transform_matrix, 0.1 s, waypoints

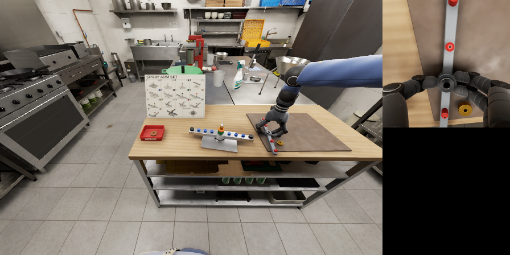R 756 -391 867, 0 0 -100, -7 -100 0, 30, tips 0 -28 158, 15 25 160, -15 25 160. Base. Camera 140 3 1410, 75 9 -65, 12 -99 -1
matrix: 0.997 -0.072 -0.003 0.756 -0.072 -0.997 -0.003 -0.391 -0.003 0.003 -1.000 0.867; gripper: 0.030; thumb: 0.000 -0.028 0.158; index: 0.015 0.025 0.160; middle: -0.015 0.025 0.160
base: 0.000 0.000 0.000

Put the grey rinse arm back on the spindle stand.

matrix: 0.997 -0.081 -0.003 0.756 -0.081 -0.997 0.004 -0.391 -0.003 -0.004 -1.000 0.904; gripper: 0.016; thumb: 0.000 -0.020 0.155; index: 0.015 0.017 0.158; middle: -0.015 0.017 0.157
base: 0.000 0.001 0.000
